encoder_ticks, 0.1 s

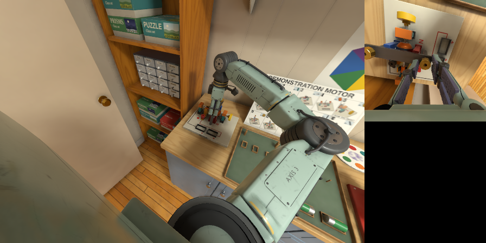R joints 29 97 -78 92 98 -102 -37, 739 155 134, 0 0 -100, -98 -19 0, 30. Torso joints 612. Base. Camera 225 42 562, 59 36 -72, 52 -85 0
2382,3156,1158,3090,3162,890,1622,30,612,0,0,2048

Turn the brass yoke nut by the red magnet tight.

2386,3177,1138,3091,3181,911,1304,30,612,0,0,2048
